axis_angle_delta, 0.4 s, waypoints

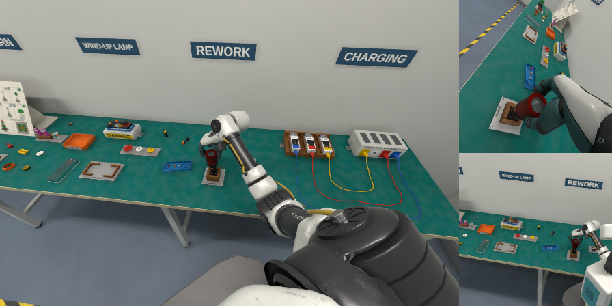R 543 -279 157, 0 -1 -100, 79 62 -1, 42, tips 14 17 124, 24 75 125, 6 74 125, -10 43 56, -22 42 51. Base. Head -34 47. Camera 57 -49 758, 56 -37 -74, -55 -83 0

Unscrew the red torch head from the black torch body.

position: 0.0 0.0 0.0; rotation: 0.01 0.01 1.00 47.8; gripper: 2.8; thumb: 0.3 3.5 -1.1; index: -0.2 -2.0 -0.5; middle: 0.0 -1.8 -0.6; ring: 0.0 0.0 0.0; little: 0.1 0.0 0.0
base: 0.0 0.0 0.0
